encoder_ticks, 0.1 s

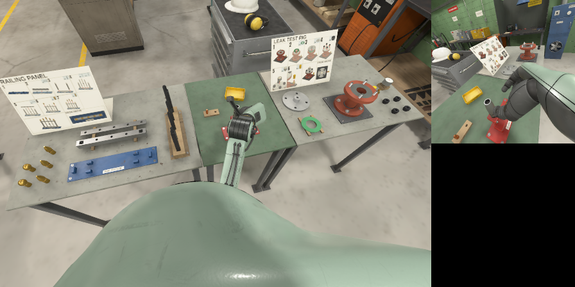R joints 28 5 119 -9 -70 68, 606 -275 1097, 70 10 -71, 14 -99 0, 28, tips 19 24 149, 20 88 150, 8 53 90, -13 49 79. Torso joints 772. Base. Camera 96 -17 1737, 50 -13 -86, -24 -97 0
2367,2109,3402,1941,1257,2827,28,19,24,149,20,88,150,8,53,90,-13,49,79,772,0,0,2048

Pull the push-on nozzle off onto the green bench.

2356,2109,3379,1930,1276,2840,17,20,33,148,21,79,149,8,52,88,-13,49,78,772,0,0,2048
